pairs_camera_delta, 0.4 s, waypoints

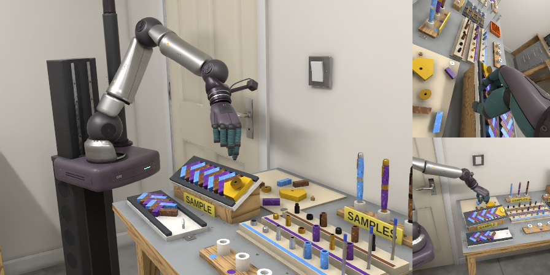R 71 41 1171, 4 98 22, 20 20 -96, 14, tips 15 27 124, 16 67 125, 6 43 74, -10 40 66, -21 39 60. Base. Camera 1295, -4 -97 -22

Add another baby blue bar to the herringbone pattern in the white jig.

position x=+135 y=+49 z=+95 rotation rx=-0.7 ry=-18.5 rz=-4.3 thumb thumb_x=+0 thumb_y=+0 thumb_z=+0 index index_x=+0 index_y=+0 index_z=+0 middle middle_x=+0 middle_y=+0 middle_z=+0 ring ring_x=+0 ring_y=+0 ring_z=+0 little little_x=+0 little_y=+0 little_z=+0 | base forward=+0 left=+0 turn_left=+0.0
